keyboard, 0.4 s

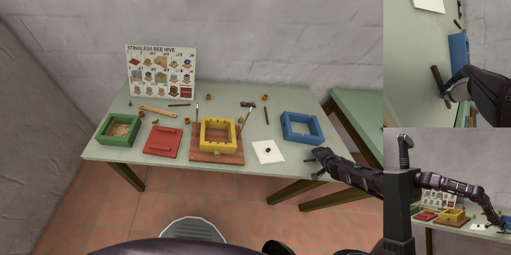R 588 633 294, 58 81 7, -11 0 99, 0, tips 12 32 105, 13 50 107, 6 36 62, -8 34 55, -18 33 50. Base. Camera 645, 0 80 61, 100 0 0

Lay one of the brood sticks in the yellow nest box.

> a3 r15 thumb 0 4 -2 index 1 -6 -1 middle 0 0 -3 ring 0 0 -3 little 1 0 -2
